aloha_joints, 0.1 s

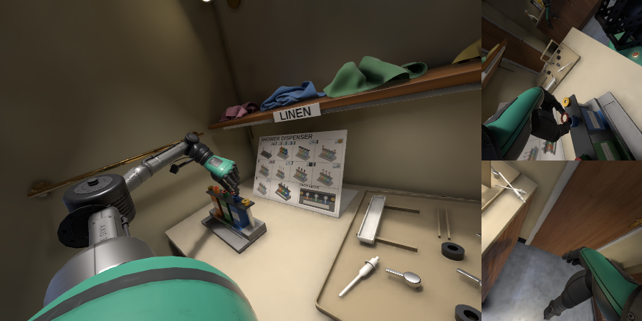R joints 37 54 -10 144 47 -101 47, 448 -217 94, 0 0 -100, 100 1 0, 96, tips 15 -12 123, 21 106 124, 4 106 125, -13 107 122, -28 104 102. L joints 69 115 -57 66 145 -94 -114, 319 657 174, 26 9 -96, -37 93 -2, 8, tips 15 -31 124, 15 -64 125, 7 -45 64, -10 -43 57, -21 -41 52. Torso joints 121. Base. Head 67 9. Camera 177 85 438, 32 91 -27, 88 -39 -27
[1.200, 2.000, -0.993, 1.153, 2.539, -1.644, -1.988, 0.09, 0.015, -0.031, 0.124, 0.015, -0.064, 0.125, 0.007, -0.045, 0.064, -0.010, -0.043, 0.057, -0.021, -0.041, 0.052, 0.651, 0.950, -0.171, 2.510, 0.826, -1.769, 0.813, 1.00, 0.015, -0.012, 0.123, 0.021, 0.106, 0.124, 0.004, 0.106, 0.125, -0.013, 0.107, 0.122, -0.028, 0.104, 0.102, 0.121, 0.000, 0.000, 0.000, 1.169, 0.166]

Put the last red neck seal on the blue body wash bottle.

[1.198, 1.996, -0.993, 1.148, 2.537, -1.644, -1.990, 0.00, 0.015, -0.035, 0.123, 0.016, -0.059, 0.124, 0.007, -0.044, 0.066, -0.010, -0.042, 0.060, -0.021, -0.040, 0.053, 0.651, 0.950, -0.171, 2.510, 0.826, -1.769, 0.813, 1.00, 0.015, -0.012, 0.123, 0.021, 0.106, 0.124, 0.004, 0.106, 0.125, -0.013, 0.107, 0.122, -0.028, 0.104, 0.102, 0.121, 0.000, 0.000, 0.000, 1.168, 0.166]
